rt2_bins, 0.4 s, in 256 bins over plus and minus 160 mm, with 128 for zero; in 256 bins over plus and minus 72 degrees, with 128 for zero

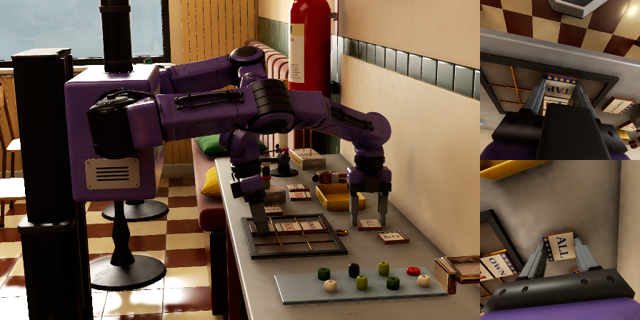R 606 11 779, 0 0 -100, 100 -5 0, 54. L 353 -4 784, 21 1 -98, -3 100 0, 54. Base. Camera 230 -1532 1296, 5 97 -23, 100 -6 -2

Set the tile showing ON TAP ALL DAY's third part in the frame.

0 128 128 128 128 128 128 121 128 128 128 128 128 128 81 128 128 128
